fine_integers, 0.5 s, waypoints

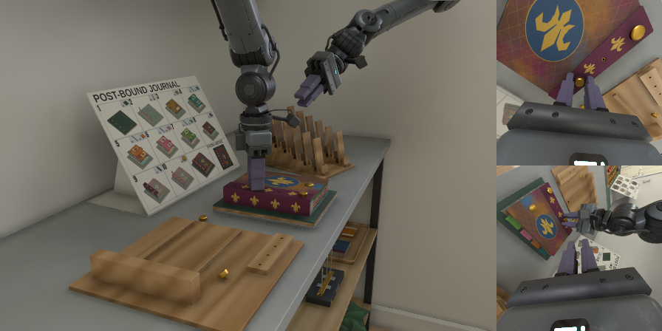R 337 -145 1061, 30 79 -54, 16 52 84, 13. L 392 11 893, 0 0 -100, -57 82 0, 24. Base. Camera 23 872 1220, 39 -87 -29, -91 -41 -1
33715,-14549,106073,4206,25672,13898,1327,39153,1099,89350,9350,-29982,-36,2372,0,0,0

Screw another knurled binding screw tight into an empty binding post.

33725,-14528,106096,4207,25671,13898,1327,39153,1165,89272,22938,-21424,-23,2372,-9,-8,1
